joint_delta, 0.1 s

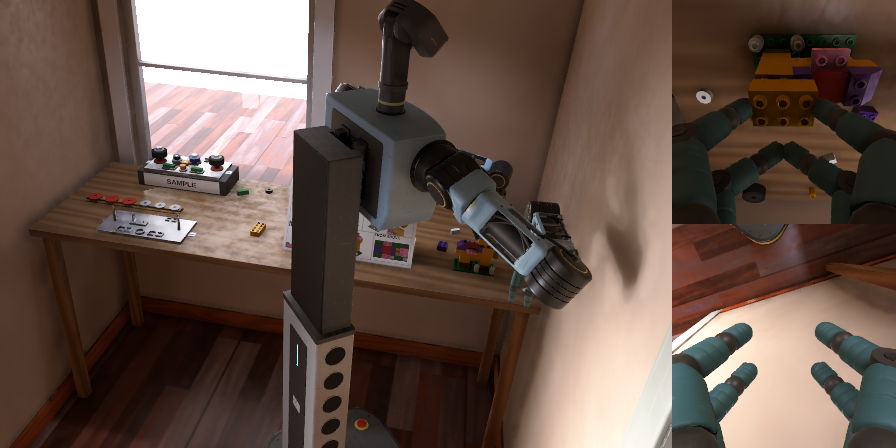R joints 26 70 -50 132 61 -86 21, 331 -250 1002, 0 0 -100, 82 58 0, 47, tips 18 -31 131, 19 31 131, -19 31 131, -19 -31 131. L joints 53 19 -72 70 47 -84 11, 530 115 923, 10 12 -99, -78 63 0, 41, tips 19 28 131, 19 -30 131, -19 -6 125, -19 6 125. Torso joints 864. Base. Camera -682 -1130 1904, 41 76 -50, 89 -45 5

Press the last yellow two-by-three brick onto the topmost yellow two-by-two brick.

R500500500500500500500499i500500500r500500500 L496499497497494509502485t500479494i505532489m500506497r500494497 B500500500
